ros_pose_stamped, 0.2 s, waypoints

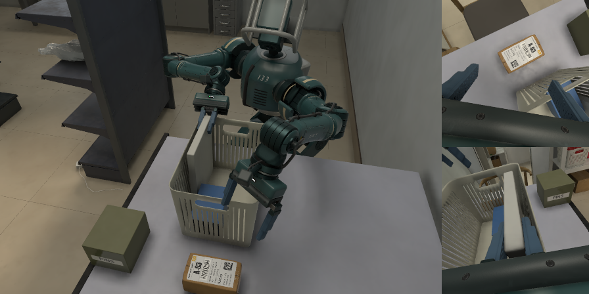R 455 197 942, 66 66 -36, 70 -71 0, 22. L 558 554 971, 41 5 -91, 11 -99 -1, 110. Camera 827 904 1567, -39 -64 -66, -85 53 -1
right_pose: {position: {x: 0.4550, y: 0.1975, z: 0.9422}, orientation: {x: -0.763, y: -0.314, z: -0.522, w: 0.216}}
right_gripper: {position: 0.0216}
left_pose: {position: {x: 0.5576, y: 0.5542, z: 0.9708}, orientation: {x: -0.976, y: -0.054, z: -0.213, w: 0.016}}
left_gripper: {position: 0.1097}

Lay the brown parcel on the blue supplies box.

right_pose: {position: {x: 0.4557, y: 0.1976, z: 0.9391}, orientation: {x: -0.762, y: -0.317, z: -0.520, w: 0.219}}
right_gripper: {position: 0.0111}
left_pose: {position: {x: 0.5703, y: 0.5919, z: 0.9353}, orientation: {x: -0.964, y: 0.055, z: -0.260, w: 0.012}}
